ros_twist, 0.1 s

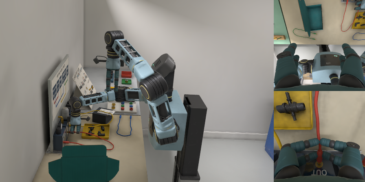R 565 -294 45, -1 0 -100, -3 100 0, 0, tips 19 -7 109, 19 8 108, -19 12 108, -19 -11 108. L 331 108 544, 0 0 -100, 0 -100 0, 112, tips 19 66 131, 19 -66 131, -19 -66 131, -19 66 131. Base. Camera 296 1476 1032, -6 -93 -35, -100 4 6

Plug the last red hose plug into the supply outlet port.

right_twist: {linear: {x: 0.031, y: 0.000, z: -0.003}, angular: {x: 0.00, y: 0.00, z: 0.00}}
right_gripper: {position: 0.000}
right_thumb: {thumb_x: 0.000, thumb_y: 0.000, thumb_z: 0.000}
right_index: {index_x: 0.000, index_y: 0.000, index_z: 0.000}
right_middle: {middle_x: 0.000, middle_y: 0.000, middle_z: 0.000}
right_ring: {ring_x: 0.000, ring_y: 0.000, ring_z: 0.000}
left_twist: {linear: {x: 0.000, y: 0.000, z: 0.000}, angular: {x: 0.00, y: 0.00, z: 0.00}}
left_gripper: {position: 0.112}
left_thumb: {thumb_x: 0.000, thumb_y: 0.000, thumb_z: 0.000}
left_index: {index_x: 0.000, index_y: 0.000, index_z: 0.000}
left_middle: {middle_x: 0.000, middle_y: 0.000, middle_z: 0.000}
left_ring: {ring_x: 0.000, ring_y: 0.000, ring_z: 0.000}
cmd_vel: {linear: {x: 0.000, y: 0.000}, angular: {z: 0.00}}
